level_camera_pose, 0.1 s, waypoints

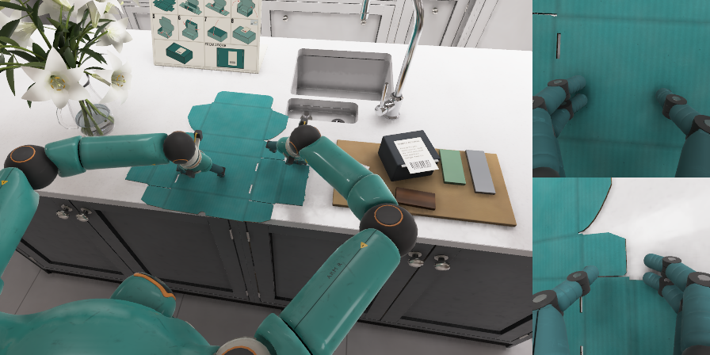R 18 792 685, -18 82 55, 93 33 -18, 50, tips 0 -34 146, 12 33 147, -12 33 147. L -217 802 635, 3 91 42, 98 5 -19, 78, tips 0 48 146, 12 -47 147, -12 -47 147. Base. Camera 824, -4 80 60, 100 5 0
R505698421482582555593533482050t500500500i500500500m500500500 L446701409503591542598505481078t500500500i500500500m500500500 B500500500

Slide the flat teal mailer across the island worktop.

R503698416482582554592533480051m500504501 L445702403504591541598505480078 B501500500
